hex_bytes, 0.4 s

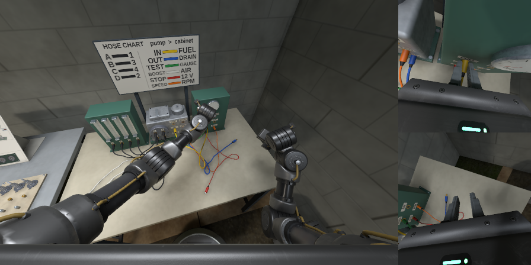R 338 531 418, 23 79 57, 77 21 -61, 25. L 34 557 613, 0 77 64, 95 -21 25, 13. Base. Head 0 48. Camera 718, 0 74 67, 100 0 0

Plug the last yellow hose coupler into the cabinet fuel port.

800800800800800800C5080D8047127F9809804C4F7FC8007FF800800
